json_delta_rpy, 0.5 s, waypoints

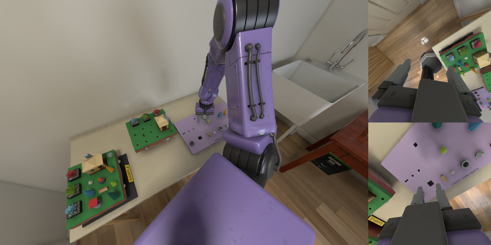R 342 -449 147, 1 1 -100, -70 -72 -1, 33. L 400 390 341, 0 0 -100, 50 -87 0, 94. Base. Head -45 53. Camera 102 -53 718, 42 -43 -80, -71 -70 0

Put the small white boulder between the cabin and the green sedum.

{"right": {"position": {"x": -72.0, "y": -65.2, "z": -87.0}, "rotation": {"roll": -0.4, "pitch": 0.3, "yaw": -4.0}}, "left": {"position": {"x": 0.1, "y": -0.1, "z": 0.1}, "rotation": {"roll": 0.1, "pitch": 0.0, "yaw": 0.0}}}
